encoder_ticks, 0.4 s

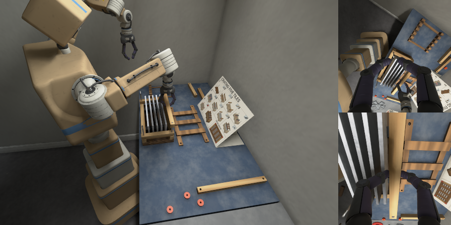R joints 103 1 -122 73 -63 21 -168, 447 -116 170, 0 -1 -100, 87 -48 1, 19, tips 0 -17 145, 0 18 145. L joints 141 19 -123 98 -70 45 -15, 385 207 392, 0 0 -100, 100 3 0, 14, tips 0 16 146, 0 -15 146. Torso joints 582. Base. Camera -43 -737 821, 47 57 -68, 79 -62 2
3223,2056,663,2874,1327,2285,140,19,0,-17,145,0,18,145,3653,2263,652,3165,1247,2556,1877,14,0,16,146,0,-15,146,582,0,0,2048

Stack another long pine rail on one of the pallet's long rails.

3218,2056,662,2876,1330,2279,142,4,0,6,134,0,-20,123,3653,2263,652,3165,1247,2556,1878,14,0,15,145,0,-15,146,582,0,0,2048
